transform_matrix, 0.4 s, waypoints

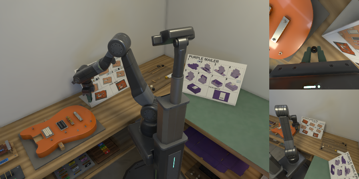R 392 308 974, 0 -1 -100, 88 -47 0, 20. Base. Camera -783 451 1869, 75 -31 -59, -40 -91 -4
matrix: 0.468 0.884 0.001 0.392 0.884 -0.468 -0.008 0.308 -0.007 0.005 -1.000 0.974; gripper: 0.020
base: 0.000 0.000 0.000

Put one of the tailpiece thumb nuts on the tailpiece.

matrix: 0.326 0.945 -0.002 0.369 0.945 -0.326 0.000 0.406 -0.001 -0.002 -1.000 0.974; gripper: 0.000
